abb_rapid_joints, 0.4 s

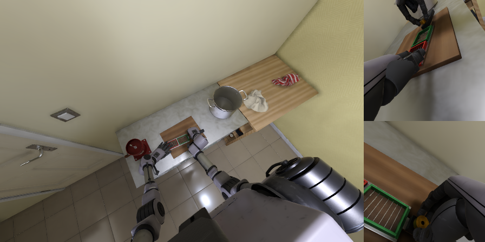R joints -11 -8 73 -27 -27 28, 379 -219 51, 0 0 -100, 98 -19 0, 18, tips 15 30 124, 22 63 126, 5 63 125, -12 43 56, -28 40 51. L joints 9 -9 47 48 -47 -99, 373 44 -8, 7 -13 -99, -37 92 -15, 29, tips 55 -104 74, 30 -143 97, 5 -154 102, -20 -144 97, -44 -120 88. Torso joints 778. Base. Head -32 69. Camera 208 -30 1006, 31 -19 -93, -53 -85 0
T_ROB_R: MoveAbsJ [-11.2,-8.4,72.9,-27.5,-27.1,27.6], vmax, fine, tool0;
T_ROB_R: g_MoveTo 17.7;
T_ROB_R: Set_thumb [14.9,30.1,124.3];
T_ROB_R: Set_index [21.8,62.8,125.8];
T_ROB_R: Set_middle [5.0,62.9,125.1];
T_ROB_R: Set_ring [-11.8,42.8,55.6];
T_ROB_R: Set_little [-27.7,39.9,51.1];
T_ROB_L: MoveAbsJ [8.6,-8.7,47.2,47.7,-46.7,-99.1], vmax, fine, tool0;
T_ROB_L: g_MoveTo 29.3;
T_ROB_L: Set_thumb [55.1,-103.9,74.5];
T_ROB_L: Set_index [30.3,-142.8,96.8];
T_ROB_L: Set_middle [5.0,-153.6,101.8];
T_ROB_L: Set_ring [-20.1,-144.5,97.4];
T_ROB_L: Set_little [-43.7,-119.8,88.4];
Set_torso [778.4];
Set_base [0.0,0.0,0.0];
Set_head [-31.9,68.8];

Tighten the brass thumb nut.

T_ROB_R: MoveAbsJ [-11.3,-8.8,72.1,-31.0,-26.4,31.8], vmax, fine, tool0;
T_ROB_R: g_MoveTo 20.1;
T_ROB_R: Set_thumb [15.8,29.5,124.4];
T_ROB_R: Set_index [21.8,63.9,125.9];
T_ROB_R: Set_middle [5.0,63.9,125.1];
T_ROB_R: Set_ring [-11.7,42.1,56.4];
T_ROB_R: Set_little [-27.7,39.4,52.1];
T_ROB_L: MoveAbsJ [9.0,-9.3,46.0,43.6,-45.6,-96.2], vmax, fine, tool0;
T_ROB_L: g_MoveTo 14.0;
T_ROB_L: Set_thumb [55.2,-103.9,74.4];
T_ROB_L: Set_index [30.3,-143.6,96.0];
T_ROB_L: Set_middle [5.0,-129.1,122.1];
T_ROB_L: Set_ring [-20.5,-144.4,97.4];
T_ROB_L: Set_little [-44.3,-121.9,85.4];
Set_base [0.1,0.1,0.0];
